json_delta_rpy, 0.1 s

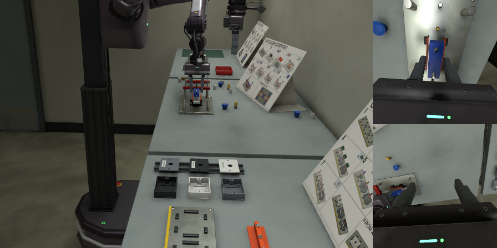R 494 -350 1155, 0 0 -100, -10 -100 0, 79. L 363 -94 925, 0 0 -100, -100 0 0, 36. Base. Camera 341 -1742 1390, -1 93 -36, 100 2 2

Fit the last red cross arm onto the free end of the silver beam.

{"left": {"position": {"x": -0.7, "y": 1.2, "z": 4.6}, "rotation": {"roll": 0.1, "pitch": 0.1, "yaw": 2.0}}}
